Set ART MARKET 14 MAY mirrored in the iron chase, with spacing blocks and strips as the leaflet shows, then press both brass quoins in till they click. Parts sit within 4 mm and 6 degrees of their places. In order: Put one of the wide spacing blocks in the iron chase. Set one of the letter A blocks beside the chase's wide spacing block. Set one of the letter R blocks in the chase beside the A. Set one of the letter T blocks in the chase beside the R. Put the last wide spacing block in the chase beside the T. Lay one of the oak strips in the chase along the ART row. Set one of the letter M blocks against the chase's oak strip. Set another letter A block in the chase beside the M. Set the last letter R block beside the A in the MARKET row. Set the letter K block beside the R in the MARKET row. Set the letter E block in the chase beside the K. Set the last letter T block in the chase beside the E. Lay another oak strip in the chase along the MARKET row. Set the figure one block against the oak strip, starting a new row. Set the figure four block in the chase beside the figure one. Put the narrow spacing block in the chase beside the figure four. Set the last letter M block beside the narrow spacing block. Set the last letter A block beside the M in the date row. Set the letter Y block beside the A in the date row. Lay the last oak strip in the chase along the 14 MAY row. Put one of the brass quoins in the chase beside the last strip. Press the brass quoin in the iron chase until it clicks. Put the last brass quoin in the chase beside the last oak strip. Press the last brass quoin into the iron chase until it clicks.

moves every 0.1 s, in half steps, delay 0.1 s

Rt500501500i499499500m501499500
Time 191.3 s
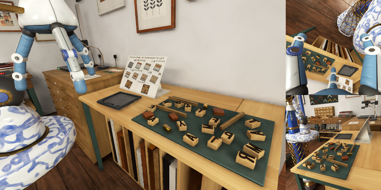C522 R457515318499600500434500575142t500418647i571541647m429541647e376448325

Rt500502500i495497501m505497501
Rt500503500i480489506m520489506
Rt500504500i480489505m520489505
Rt500504501i480489504m520489504
Rt500505500i480488501m520488501
Rt500506501i480488500m520488500
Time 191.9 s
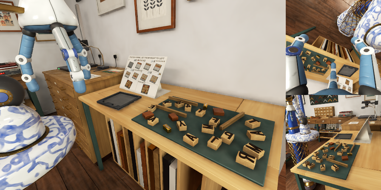C522 R457515318499600500434500575113t500423647i550529652m450529652e376448325

Rt500506500i480489498m519489498
Rt500508500i481489496m519489496
Rt500510500i481489495m519489495
Rt500511499i487492496
hold
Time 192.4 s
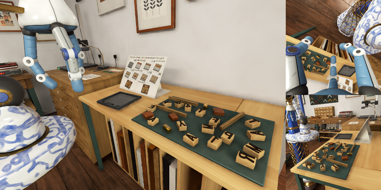C522 R457515318499600500434500575060t500435648i521512649m479512649e376448325

hold
hold
R503498502
R514496512497502498500
R532494529491506495500
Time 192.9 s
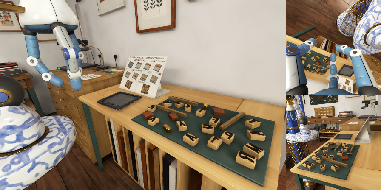C522 R457515319499600499434500575044t500442647i514508647m486508647e377448325

R552494550488508493500e537484548
R571500569487508490500e552482568
R585512591486510488500e563486576
R592530613489510487500e578494582
R598554632492510489500
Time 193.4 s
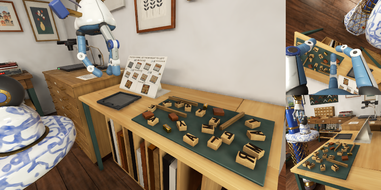C522 R476516337507599487441515579043t500442647i514508647m486508647e389445340

R592582647496510491500
R580606657502510492500e598526582
R560624655509510496500e599538569
R538638649515512502500e596546563
R519636639518514505500e585550552
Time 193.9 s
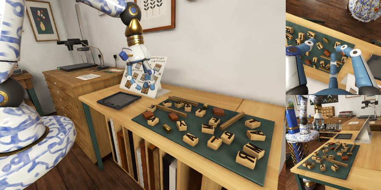C522 R498544378509598485450517585043t500442647i514508647m486508647e417450364

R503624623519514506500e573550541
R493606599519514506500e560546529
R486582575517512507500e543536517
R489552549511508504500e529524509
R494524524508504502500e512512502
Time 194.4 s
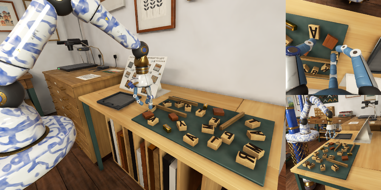C522 R497573406500600498460502592043t500442647i514508647m486508647e436464375

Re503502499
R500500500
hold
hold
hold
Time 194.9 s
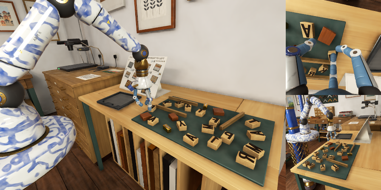C522 R497575408500600500461500592043t500442647i514508647m486508647e438465376

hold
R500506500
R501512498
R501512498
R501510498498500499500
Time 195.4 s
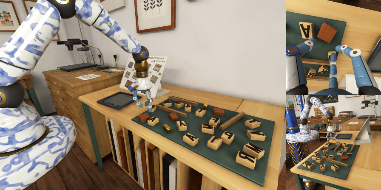C522 R497576408500600500461500592043t500442647i514508647m486508647e438466376

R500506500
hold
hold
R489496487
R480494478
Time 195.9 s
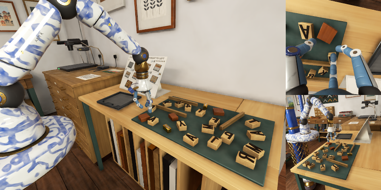C522 R496577407500600500461501592043t500442647i514508647m486508647e439467377

R480496478502502501500
R485502482
R492502489
hold
hold
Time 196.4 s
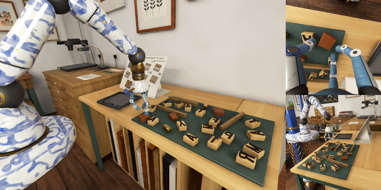C522 R492577403500600500462500593043t500442647i514508647m486508647e436463374

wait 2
R499512502
R499524502498502499500
R500530500
R500528500500500500500
R500522500
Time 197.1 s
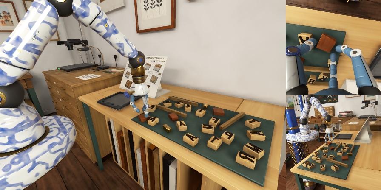C522 R492582403500600500463501593043t500442647i514508647m486508647e438465375

R500514500
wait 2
R500500500
hold
Rt500507500i498499500m502499500
hold
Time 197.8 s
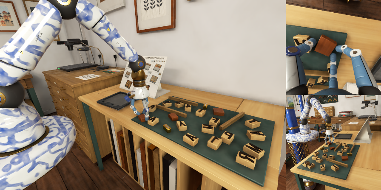C522 R492585403500600500463500593043t500443647i514508647m486508647e440467376

Rt500507500
Rt500506500i498499500m502499500
Rt500507499
Rm501498500
Ri499498500
Rt500505500i500497500m501496500
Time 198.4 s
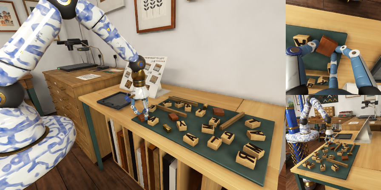C522 R492585403500600500463500593036t500451646i512508647m488508648e440467376

Ri500496500
Rm501495499
Ri499496499m503495498
hold
hold
R500484500
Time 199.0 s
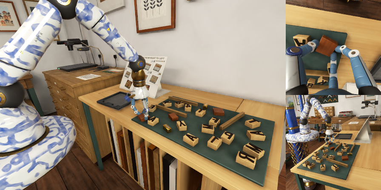C522 R492585403500600500463500593035t500450647i512507648m489507648e440467376

R500468500
R498458503500502500500
R500458509500504500500
R496460523500510500500
R495466538500518500500
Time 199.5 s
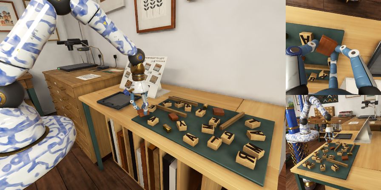C522 R492577404500600500464500593035t500450647i512507648m489507648e436463374

R491474566500528500500
R489478590499538502500
R483484608501546503500
R482490618502552501500
R482494623500554500500
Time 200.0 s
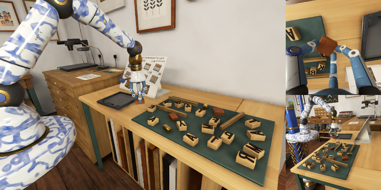C522 R490570424500600499494501600035t500450647i512507648m489507648e432466384

R482498623500552500500
R482502623503554499500
R481508620503554499500
R484512606503546499500
R487516589503538499500
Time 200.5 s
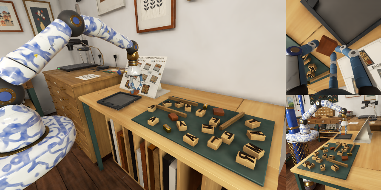C522 R485570458500600499545501589035t500450647i512507648m489507648e431481404

R491520561503528499500
R496522537503518499500
R500514516
hold
hold
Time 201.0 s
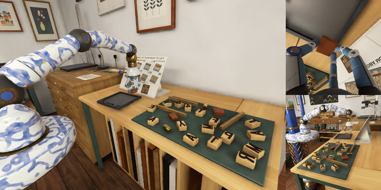C522 R482574473500600500564500577035t500450647i512507648m489507648e431494413

R500498500500500500500
hold
hold
R501500498
hold
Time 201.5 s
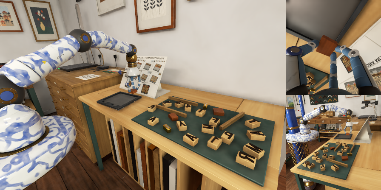C522 R483574473500600500564500577035t500450647i512507648m489507648e431494413

hold
hold
R504514497501502498500
R505530496
R502530497504502497500
R501522498
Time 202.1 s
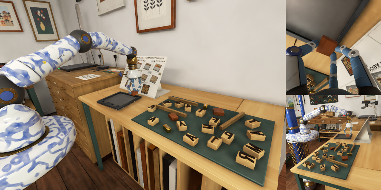C522 R483579473501600501565499576035t500450647i512507648m489507648e431495413

R499522497504500497500
R501526498
R500518500501500498500
R500512500
R504506500
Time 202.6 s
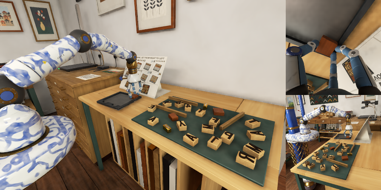C522 R483584473503600503565496576035t500450647i512507648m489507648e431495413

R506502501
Rm501497499
Ri499499500
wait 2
Rt500494500i500500499m498501500
hold
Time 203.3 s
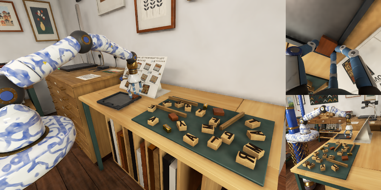C522 R484585473503600503565496576035t500449647i512506648m490506648e432496413

Rt500494500
R502500501t500494500i501500501m497501501
Rt500497500i500500501m497502501
Rt500499500m497502502
Rt500501500
hold
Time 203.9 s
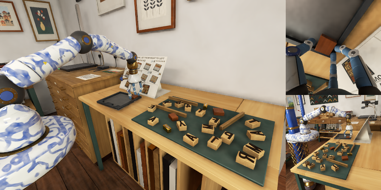C522 R484585473503600503565496576041t500441647i512506648m488507648e432496413

Rm499502501
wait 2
R500492500
R501482498m500501500
R502476497500498500500i501501500m499500500
R503474490500496500500
R506474481500490500500i501502500m498500500
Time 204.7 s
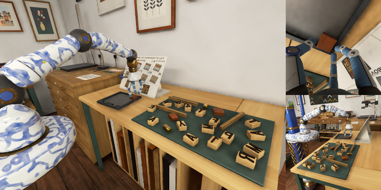C522 R485581472503600503564496577042t500441647i512506648m487508648e432494413

R511474467500482500500i501502500
R522476444498470499500i502501500
R532480422498458499500
R536482406498450499500
R540482396496446500500
